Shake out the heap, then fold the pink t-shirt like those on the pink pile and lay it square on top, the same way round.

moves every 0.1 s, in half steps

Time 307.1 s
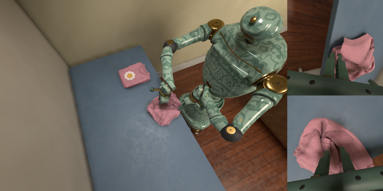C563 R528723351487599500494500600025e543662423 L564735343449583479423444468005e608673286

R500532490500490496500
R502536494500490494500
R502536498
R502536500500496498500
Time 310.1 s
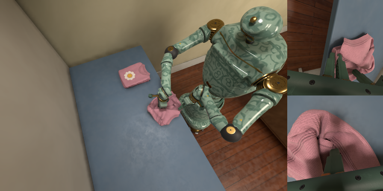C563 R528738350491600499487500599000e547672421 L564735343449583479423444468005e608673286

R508486498500504498500
R512484498498506498500
R516484497498506496500
R520490497500506496500
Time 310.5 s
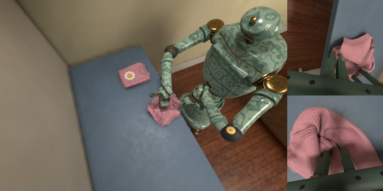C563 R531735349493600499491501600027e546670421 L564735343449583479423444468005e608673286

R524500495
R520510497
R512516498
R506520500
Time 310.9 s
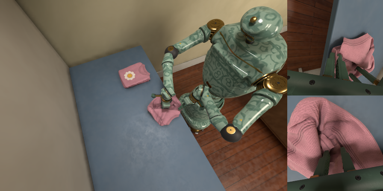C563 R534737349494600499492500600027e547671420 L564735343449583479423444468005e608673286

R504522500
R502520500
R500516500
hold
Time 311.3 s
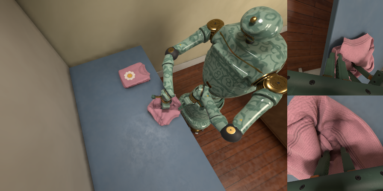C563 R534741348494600499492500600027e548674420 L564735343449583479423444468005e608673286

hold
R500502502500502500500
hold
hold
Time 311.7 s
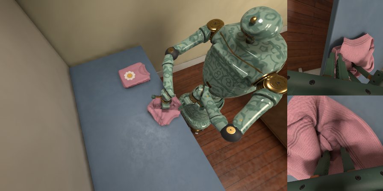C563 R534741348494600499493500600027e548674420 L564735343449583479423444468005e608673286

R502500500500500500493
hold
hold
hold
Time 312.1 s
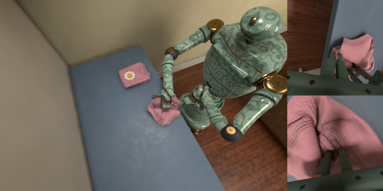C563 R534741348494600499493501600020e548674420 L564735343449583479423444468005e608673286

R500500502500500500493
hold
hold
R500500500500500500493
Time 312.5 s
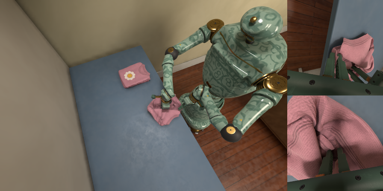C563 R534741349494600499493501600003e547674420 L564735343449583479423444468005e608673286

R500500500500500500493
R502500500500500500495
hold
hold
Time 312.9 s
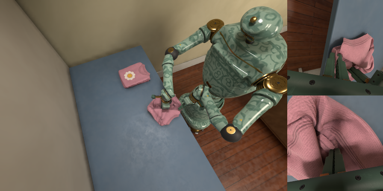C563 R534741349494600499493501600002e548674420 L564735343449583479423444468005e608673286

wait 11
R500492500500502500500
R502486502500506500500
R502478502500510500500
R502472504500514498500
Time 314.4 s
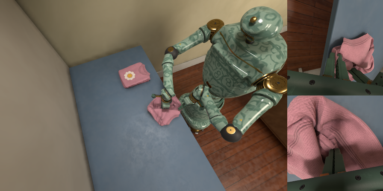C563 R534739349494600499496501600002e547672421 L564735343449583479423444468005e608673286

R502470506500518498500
R504474508500520498500
R504484510500524500500
R506490510500528500500
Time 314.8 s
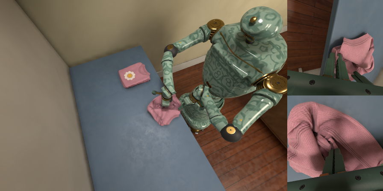C563 R535734350495600500511501599002e545669422 L564735343449583479423444468005e608673286

R506496514500530500500e494486510
R505496516498532500500
R503496518498532500500
R505498520498532498500
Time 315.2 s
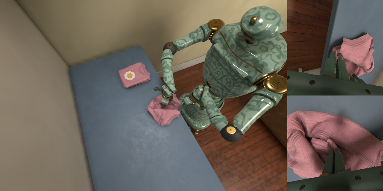C563 R536733353494600500533502594002e544667425 L564735343449583479423444468005e608673286

R505498520498532498500
R507498520498530500500
R507502518500522500500
R507508520500514500500
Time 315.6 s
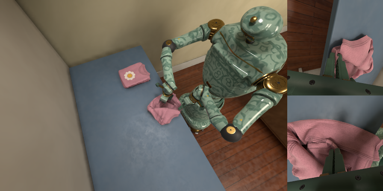C563 R537733357495600500551503586002e542666429 L564735343449583479423444468005e608673286

R507514518
R507518516
R506516512
R506512510
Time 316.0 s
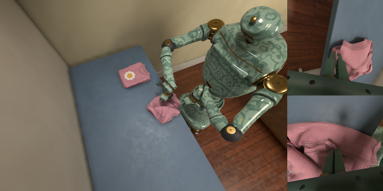C563 R538736361495600500553503584002e542668432 L564735343449583479423444468005e608673286

R504506506
hold
hold
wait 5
R500498500500500500520
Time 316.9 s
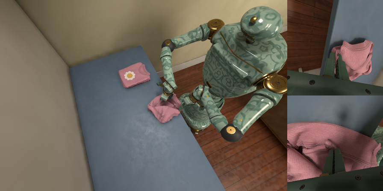C563 R538737361495600500553503585002e542668433 L564735343449583479423444468005e608673286

hold
hold
hold
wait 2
R502498502
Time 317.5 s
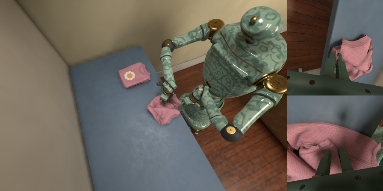C563 R538737361495600500553503585022e542668433 L564735343449583479423444468005e608673286

R504492510
R505482518
R505462516
R506448508500500500514
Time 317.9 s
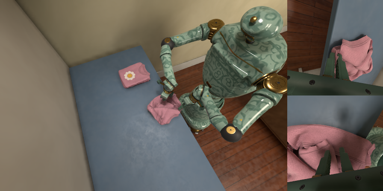C563 R539733364495600500553503585022e541666436 L564735343449583479423444468005e608673286

R502456500500496502500
R500474492500490502500
R499480484500484504500
R499478478500480506500
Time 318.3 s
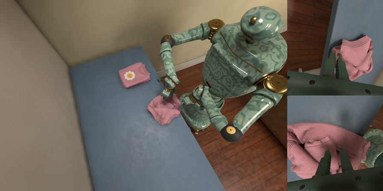C563 R539727362493600499548504588026e540662435 L564735343449583479423444468005e608673286

R497476470500476508500
R495476466500474508500
R495478462500472508500
R495480458498472508500
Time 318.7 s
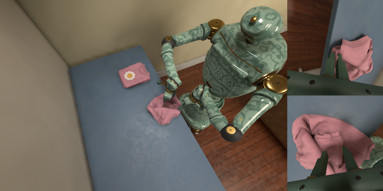C563 R538722356488599497531506595036e541660429 L564735343449583479423444468005e608673286

R495484456498472508500
R494490454500472508500
R494494452502474510500
R492496450504476514500
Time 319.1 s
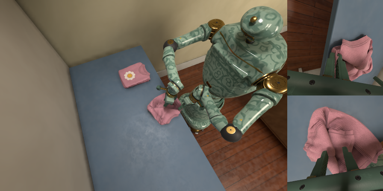C563 R536720346484598494511507599036e544661422 L564735343449583479423444468005e608673286

R492498446504478514500
R490500442504478514500
R490500438504478514500
R490500436504478514500
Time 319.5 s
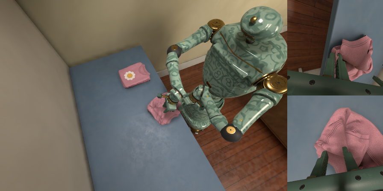C563 R534720334475597494494504600036e550661410 L564735343449583479423444468005e608673286

R490498436504480514500
R490500442504482512500
R494500454502486510500
R495500466502490508500
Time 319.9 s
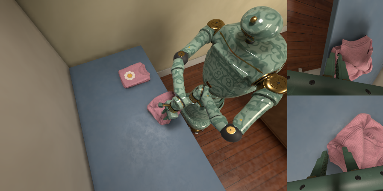C563 R533720322469595494481500598036e559662397 L564735343449583479423444468005e608673286

R497498482
hold
R500498500498500502500
hold
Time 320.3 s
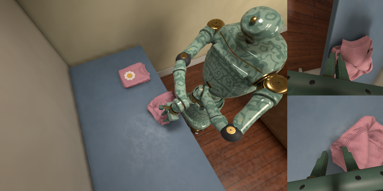C563 R532720320467594493478500598036e561662395 L564735343449583479423444468005e608673286

hold
hold
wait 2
R502506496500498500500
R502514492500496502500
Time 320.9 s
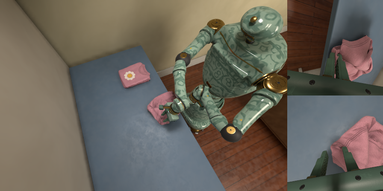C563 R532720319467594493478500598036e561662395 L564735343449583479423444468005e608673286

R502522488498496504500
R500528486498496506500
R500536486498494508500
R502540488498492508500
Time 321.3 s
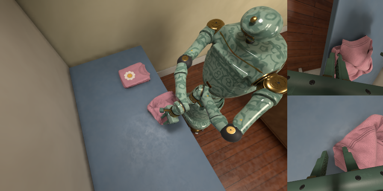C563 R532726316463593490475500597036e564665393 L564735343449583479423444468005e608673286

R502544492498494506500
R500542496500496504500
R500540500
R500536500
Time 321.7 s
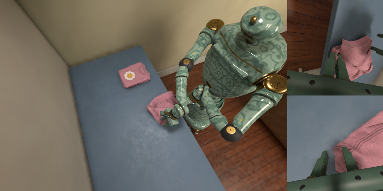C563 R532735315461591489471499596036e567670391 L564735343449583479423444468005e608673286

R500528502
R502520500
hold
hold
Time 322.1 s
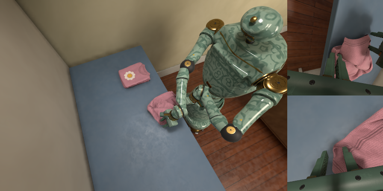C563 R532740315461591489471500596036e570672390 L564735343449583479423444468005e608673286

hold
hold
R498500500
R498504500
R498506500
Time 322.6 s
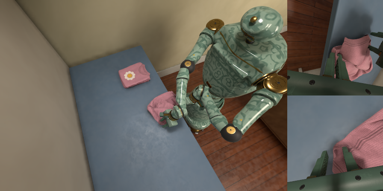C563 R532740315461591489472500596036e570672390 L564735343449583479423444468005e608673286

R500504500
R500504500
hold
R500502500
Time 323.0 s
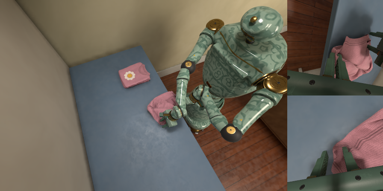C563 R532741315461591489472500596036e571673389 L564735343449583479423444468005e608673286

hold
hold
hold
R500500500498500500492
hold
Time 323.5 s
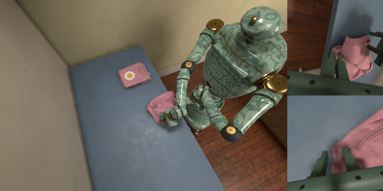C563 R532741315461591489472500596027e571673389 L564735343449583479423444468005e608673286

hold
hold
R500502500500500500492
hold
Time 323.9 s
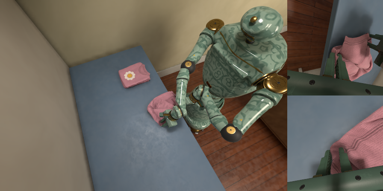C563 R532741315461591488472500596020e571673390 L564735343449583479423444468005e608673286

R500502500500500500492
L500500500
hold
hold
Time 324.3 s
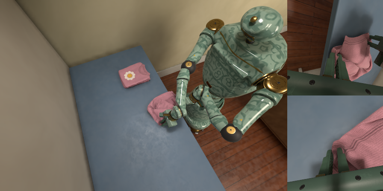C563 R532742315461591489472500596012e571673389 L564735343449583479423444468005e608673286

R500502500500500500494
R500502500500500500494
hold
hold
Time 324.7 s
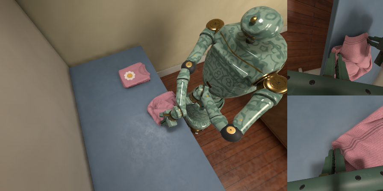C563 R531742315461591489472500596004e571673389 L564735343449583479423444468005e608673286

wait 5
R500504502
hold
hold
R500502500
hold
hold
hold
hold
R500504500
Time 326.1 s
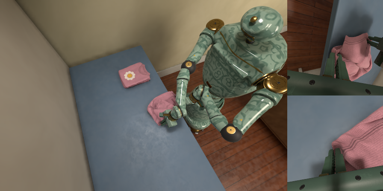C563 R531742315461591489472500596004e571673389 L564735343449583479423444468005e608673286

hold
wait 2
R502502500
hold
hold
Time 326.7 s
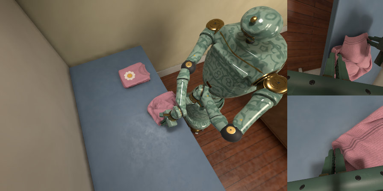C563 R531742315461591489472500596004e571673389 L564735343449583479423444468005e608673286

R500504500
hold
hold
R500502500
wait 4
R500504502
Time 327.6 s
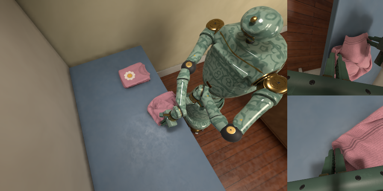C563 R531742315461591489472500596004e571673389 L564735343449583479423444468005e608673286

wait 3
R502502500
hold
R500504500
hold
hold
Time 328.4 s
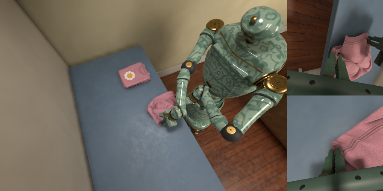C563 R532742315461591489472500596004e571673389 L564735343449583479423444468005e608673286

hold
R502502500
hold
hold
R500504502
hold
R500502500
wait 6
R500504502
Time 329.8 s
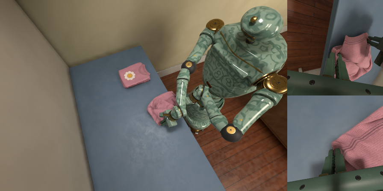C563 R531742315461591489472500596004e571673389 L564735343449583479423444468005e608673286

hold
hold
R500502500
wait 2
R500492502498500498500
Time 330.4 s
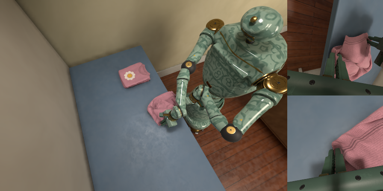C563 R531741315461591489472500596004e571673389 L564735343449583479423444468005e608673286

R502484504498502498500
R502472506496504496500
R504462508494504496500
R504454514494504494500
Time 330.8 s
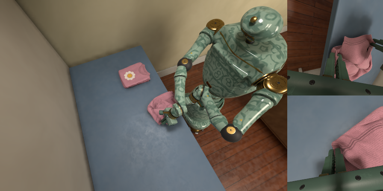C563 R532735317463592486474504596004e565671393 L564735343449583479423444468005e608673286

R505452518494506492500
R505452522496512492500
R509454524496516490500
R511456528496518490500
